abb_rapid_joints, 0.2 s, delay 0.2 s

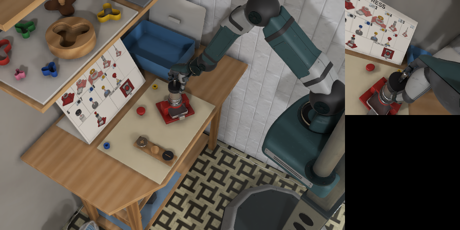R joints -10 46 112 -17 22, 609 128 169, 3 24 -97, 99 -13 0, 34, tips 15 12 124, 15 78 125, 6 44 72. Torso joints 791. Base. Camera -164 872 1426, 43 -40 -81, -69 -72 -1
MoveAbsJ [-10.3,46.0,112.3,-17.4,22.3], vmax, fine, tool0;
g_MoveTo 33.7;
Set_thumb [14.9,12.2,124.1];
Set_index [14.8,78.2,125.3];
Set_middle [6.2,43.7,72.3];
Set_torso [791.3];
Set_base [0.0,0.0,0.0];

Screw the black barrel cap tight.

MoveAbsJ [-9.5,47.6,116.9,-30.2,41.5], vmax, fine, tool0;
g_MoveTo 18.7;
Set_thumb [16.1,33.6,121.2];
Set_index [16.9,58.1,121.3];
Set_middle [6.2,43.7,68.4];
